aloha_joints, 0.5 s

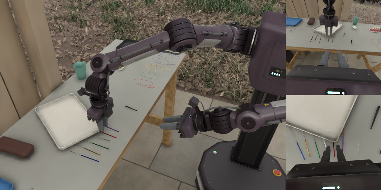R joints 113 27 128 59 54 41 89, 482 -619 42, 0 0 -100, -100 3 0, 18. L joints 100 -13 -118 71 2 12 104, 449 -367 135, -2 -90 -44, -100 2 0, 26. Torso joints 629. Camera 1071 -164 788, -71 -33 -63, -42 91 -1
[1.741, -0.220, -2.057, 1.244, 0.044, 0.215, 1.820, 0.23, 1.978, 0.475, 2.242, 1.037, 0.950, 0.721, 1.554, 0.17, 0.629]

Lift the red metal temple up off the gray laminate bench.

[1.740, -0.222, -2.057, 1.241, 0.043, 0.216, 1.820, 0.23, 1.900, 0.501, 2.291, 0.997, 0.917, 0.686, 1.548, 0.17, 0.629]
